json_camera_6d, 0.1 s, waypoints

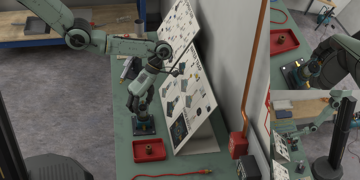R 31 74 1638, 3 77 64, -80 40 -44, 44, tips 10 24 147, 32 88 150, 8 86 150, -14 51 67. Camera 1226, -3 -76 -65
{"arm": {"position": [0.031, 0.074, 1.638], "rotation": [0.597, 0.501, -0.626, -0.802, 0.400, -0.444], "gripper": 0.044, "thumb": [0.010, 0.024, 0.147], "index": [0.032, 0.088, 0.150], "middle": [0.008, 0.086, 0.150], "ring": [-0.014, 0.051, 0.067]}}

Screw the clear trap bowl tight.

{"arm": {"position": [0.031, 0.062, 1.628], "rotation": [0.665, 0.421, -0.617, -0.744, 0.451, -0.494], "gripper": 0.060, "thumb": [0.018, 0.015, 0.148], "index": [0.031, 0.095, 0.150], "middle": [0.008, 0.095, 0.150], "ring": [-0.014, 0.049, 0.073]}}
